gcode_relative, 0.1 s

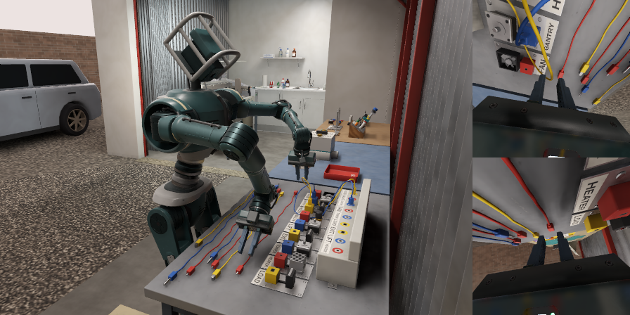R 354 -275 47, 0 -79 -62, 100 0 0, 24. L 386 295 104, 1 25 -97, -100 -5 -2, 24. Base. Camera 695 -1114 603, -39 88 -28, 91 41 1

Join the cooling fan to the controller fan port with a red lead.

T2 G91 G1 X-2.7 Y-0.4 Z-3.6 A4.2 B0.4 C-0.1 S23.8
